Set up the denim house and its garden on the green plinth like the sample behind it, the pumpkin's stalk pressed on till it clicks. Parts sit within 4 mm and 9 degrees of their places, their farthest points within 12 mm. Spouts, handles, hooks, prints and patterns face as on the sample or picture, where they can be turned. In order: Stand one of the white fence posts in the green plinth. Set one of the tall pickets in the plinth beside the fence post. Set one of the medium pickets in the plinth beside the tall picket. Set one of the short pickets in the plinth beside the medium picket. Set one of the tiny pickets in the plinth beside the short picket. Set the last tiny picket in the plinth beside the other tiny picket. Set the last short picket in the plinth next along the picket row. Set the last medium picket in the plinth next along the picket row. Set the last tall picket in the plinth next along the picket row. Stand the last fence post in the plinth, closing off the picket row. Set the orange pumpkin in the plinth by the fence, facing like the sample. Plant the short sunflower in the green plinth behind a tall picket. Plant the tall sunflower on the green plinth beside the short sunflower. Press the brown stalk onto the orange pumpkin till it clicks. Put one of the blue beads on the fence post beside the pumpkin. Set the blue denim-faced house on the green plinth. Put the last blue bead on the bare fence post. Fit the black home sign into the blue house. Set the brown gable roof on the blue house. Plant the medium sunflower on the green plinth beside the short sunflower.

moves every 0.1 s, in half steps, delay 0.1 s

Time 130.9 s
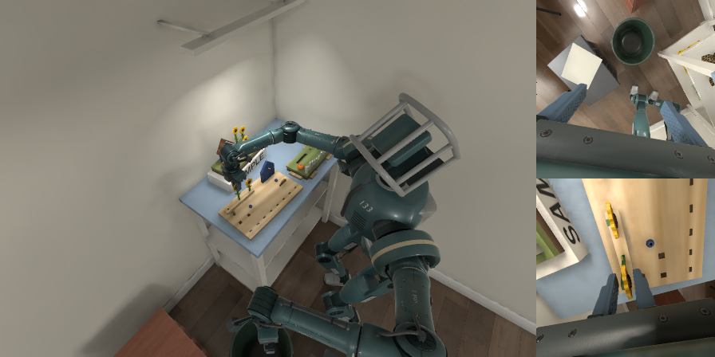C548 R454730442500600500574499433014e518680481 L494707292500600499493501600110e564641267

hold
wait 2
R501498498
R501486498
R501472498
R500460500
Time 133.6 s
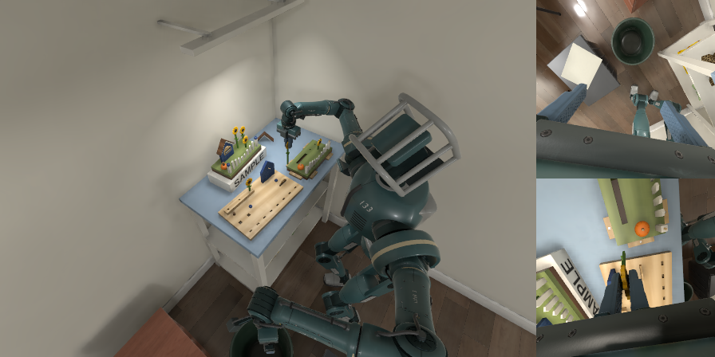C548 R521715499500600499578499437012e594680519 L494707292500600500493500600110e564642267

R573510581e593496485
R575510582e591474478 Le500500500
R573508581500498500500e584456472
R569506576
R563508568502498501500
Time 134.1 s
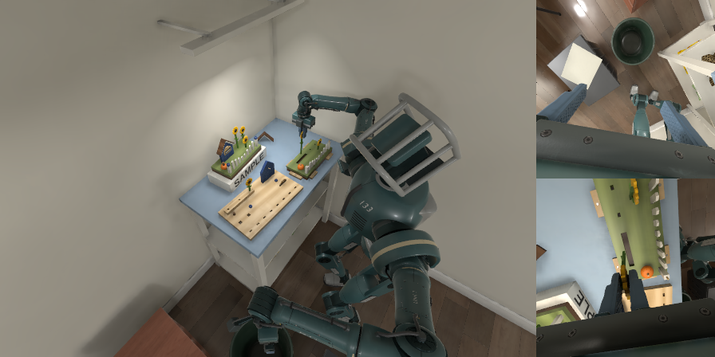C548 R541717521500600499579499438012e617675513 L494707292500600500492501600110e564642267

R552512554
R542516540
R526518525
R513518512
R505512506
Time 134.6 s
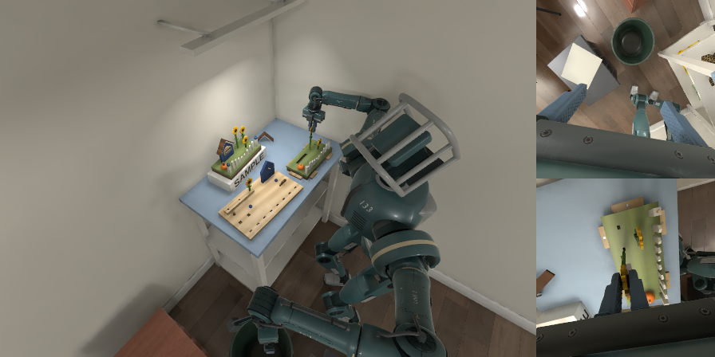C548 R553720532500600500579500439012e624674509 L494707292500600500492501600110e564642267

hold
hold
hold
R499500497
R499504497
R499508497
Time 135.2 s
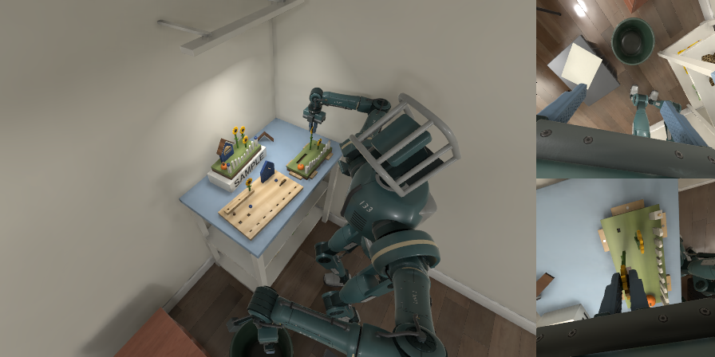C548 R553722533500600500579500439012e624674509 L494707292500600499493501600110e564642267

R501508498
R500508500
R500510500
R500512500
R500512500
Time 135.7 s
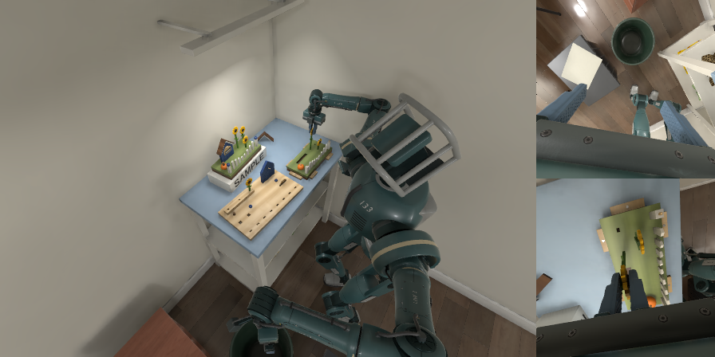C548 R553724532500600500579500439012e624674509 L494707292500600500493501600110e564641267

R500512500
R500512500
R500514500e497506501
R500514500e497506501
R500512500e497506501
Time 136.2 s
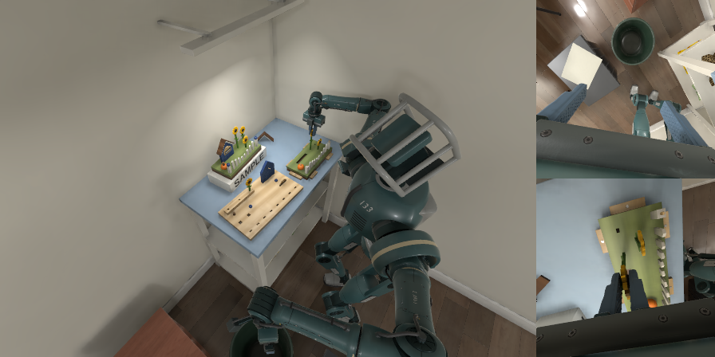C548 R553727532500600500579500439012e624675509 L494707292500600500493500600110e564641267

hold
hold
R500504500
R500500500498498499510
hold
R500500500500500500500
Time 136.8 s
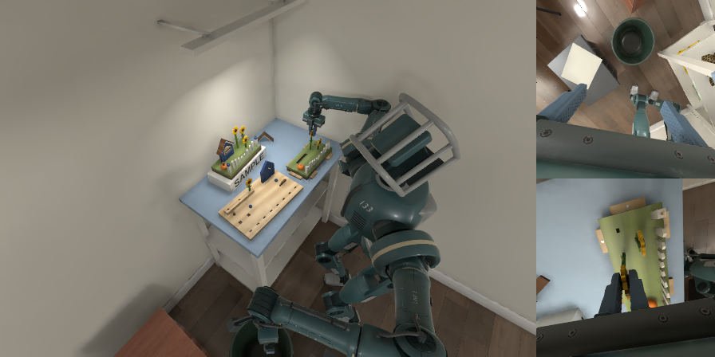C548 R553727532500600499579500439018e624675509 L494707292500600499493501600110e564642267

hold
R500496500
R500486500
R500472500
R502452501
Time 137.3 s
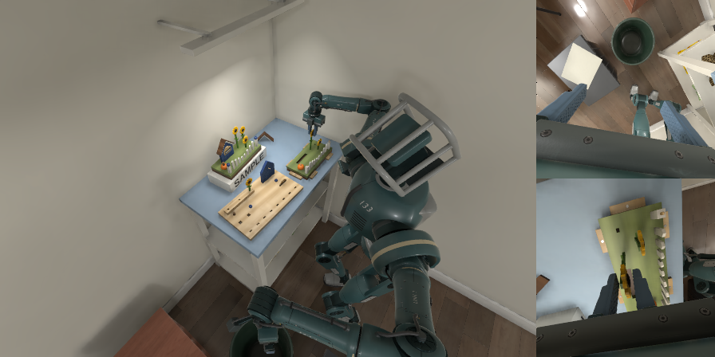C548 R553725532500600500579500439022e624675509 L494707292500600499492501600110e564641267

R499440497
R490452486500496500500e489472503
R480474469500492500504
R463498444501484498500
R448514425500476500500
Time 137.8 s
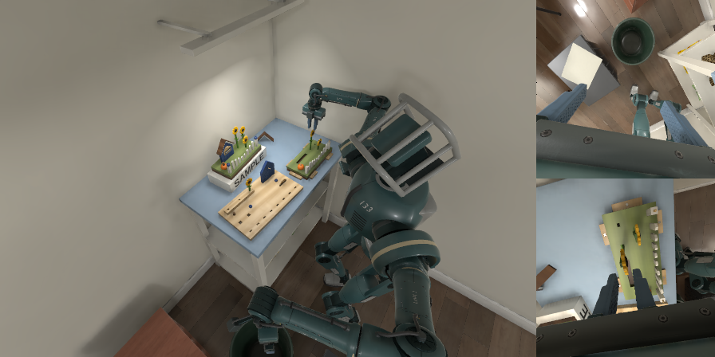C548 R550714528500600500582500442026e621671510 L494707292500600499493501600110e564642267

R439522414500470500500
R437524411500468500500
R437526413500470500500
R434526415500470500500
R432524414500468500500
